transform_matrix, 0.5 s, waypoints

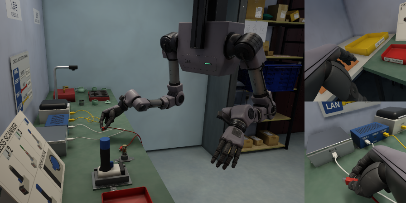R 435 -323 87, 60 27 -75, 32 -94 -8, 5, tips 14 36 124, 21 56 126, 5 56 125, -12 43 56, -28 40 51. L 379 309 140, 42 -20 -88, -84 -46 -30, 96, tips 15 12 123, 26 -105 124, 5 -106 125, -16 -106 122, -40 -102 103. Base. Camera 1111 682 569, -69 -67 -27, -70 71 3
right matrix: 0.730 0.319 0.604 0.435 0.191 -0.944 0.268 -0.323 0.656 -0.080 -0.751 0.087; gripper: 0.005; thumb: 0.014 0.036 0.124; index: 0.021 0.056 0.126; middle: 0.005 0.056 0.125; ring: -0.012 0.043 0.056; little: -0.028 0.040 0.051
left matrix: 0.343 -0.838 0.425 0.379 -0.868 -0.455 -0.198 0.309 0.359 -0.301 -0.884 0.140; gripper: 0.096; thumb: 0.015 0.012 0.123; index: 0.026 -0.105 0.124; middle: 0.005 -0.106 0.125; ring: -0.016 -0.106 0.122; little: -0.040 -0.102 0.103
base: 0.000 0.000 0.000

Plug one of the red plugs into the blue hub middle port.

right matrix: 0.731 0.320 0.603 0.434 0.192 -0.944 0.268 -0.325 0.655 -0.080 -0.751 0.088; gripper: 0.000; thumb: 0.018 0.063 0.112; index: 0.020 0.039 0.119; middle: 0.005 0.043 0.118; little: -0.027 0.040 0.051
left matrix: 0.343 -0.838 0.425 0.378 -0.868 -0.456 -0.197 0.308 0.359 -0.301 -0.883 0.140
base: 0.005 -0.083 -0.079
